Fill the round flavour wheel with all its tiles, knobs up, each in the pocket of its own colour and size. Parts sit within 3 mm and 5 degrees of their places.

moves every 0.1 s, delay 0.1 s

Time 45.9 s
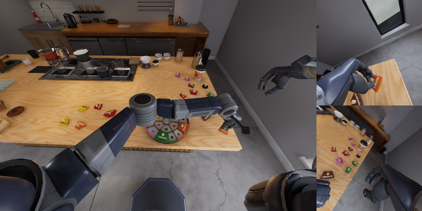C549 R615573338500600500504500600020t515529624i524564625m506564625r490540566l479539560e617577259 L586622319500600500405500469005t515464625i524443626m506444626r490459565l479461558e483568307

L467497498501482500500e475491515
L455499498500475500500e470491516
L449500498500472500500e471495513
L449499498500471500500e474496510
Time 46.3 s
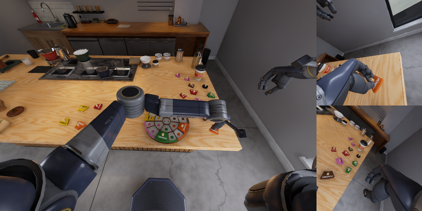C549 R615573338500600500504500600020t515529624i524564625m506564625r490540566l479539560e617577259 L571622319501600500419501441005t515464625i524443626m506444626r490459565l479461558e472565313

L450499498500471501500e478498507
L451500498499472501500e481500505
L450502498499472501500e482501504
L449503498500471501500e483504503
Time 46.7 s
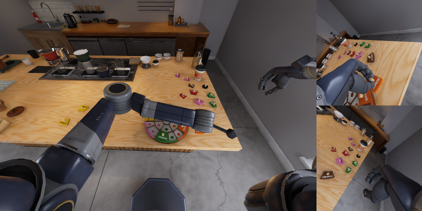C549 R616573338500600500504500600020t515529624i524564625m506564625r490540566l479539560e617577259 L549622319501600500452501413005t515464625i524443626m506444626r490459565l479461558e460564317

L449504498500471501500e484506502
L452505498499473501500e485507501
L465504498499480501500
L479503498500487501500
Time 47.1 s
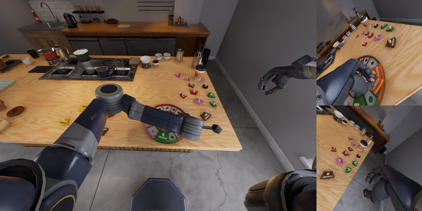C549 R616573338500600500504500600020t515529624i524564625m506564625r490540566l479539560e618577259 L528623319501600500491500400005t515464625i524443626m506444626r490459565l479461558e452566318

L490502499
hold
hold
hold
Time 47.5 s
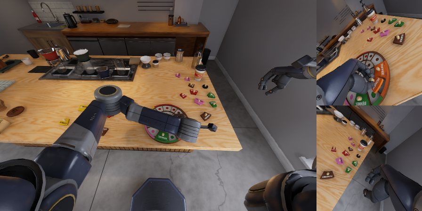C549 R616573338500600500504500600020t515529624i524564625m506564625r490540566l479539560e618577259 L525624319500600501499501400005t515464625i524443626m506444626r490459565l479461558e450568318

hold
L499500498500497500500
L498500499500495500500
L498500499500492500500
L498500499500489500500
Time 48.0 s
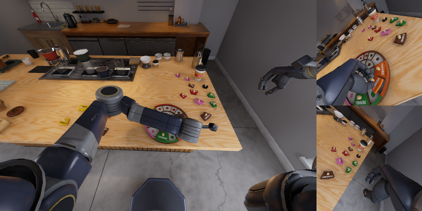C549 R616573338500600500504500600020t515529624i524564625m506564625r490540566l479539560e618577259 L525624319500600500502500400005t515464625i524443626m506444626r490459565l479461558e452568318

L498500499500491500500
L498500499500494500500
hold
L499499499
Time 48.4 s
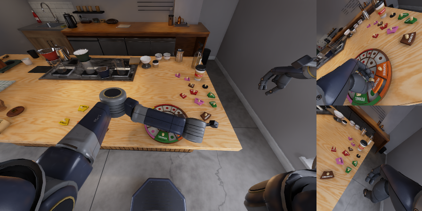C549 R616573338500600500504500600020t515529624i524564625m506564625r490540566l479539560e618577259 L524625319500600500516500401005t515464625i524443626m506444626r490459565l479461558e454570317

hold
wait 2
L499501499
L499503500e501498500
L499506500
